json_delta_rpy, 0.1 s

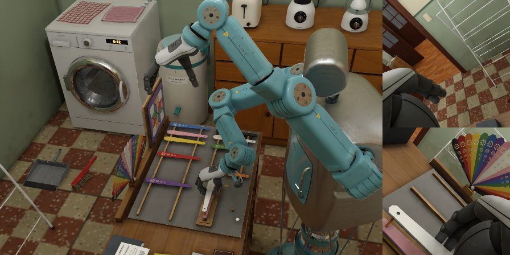R 427 -65 85, 3 -5 -100, 94 -33 4, 18, tips 15 31 124, 24 64 125, 6 64 125. L 534 51 636, 0 0 -100, -100 0 0, 96, tips 15 12 123, 21 -106 124, 4 -106 125. Base. Camera 574 945 1225, -7 -77 -63, -99 12 -4

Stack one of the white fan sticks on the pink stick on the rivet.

{"right": {"grip": 0.04}}
